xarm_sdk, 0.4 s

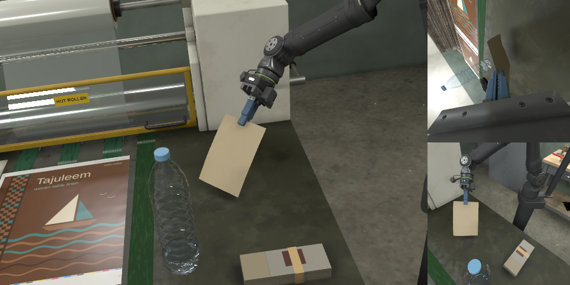R 530 298 167, 5 77 -64, -5 -64 -77, 2. Camera -194 1191 852, 58 -61 -54, -77 -63 -10
arm.set_servo_cartesian([529.5, 297.8, 166.7, -129.9, 0.2, -3.9])
arm.set_gripper_position(13)

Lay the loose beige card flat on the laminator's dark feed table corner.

arm.set_servo_cartesian([539.6, 245.4, 133.8, -130.2, 0.4, -19.9])
arm.set_gripper_position(0)
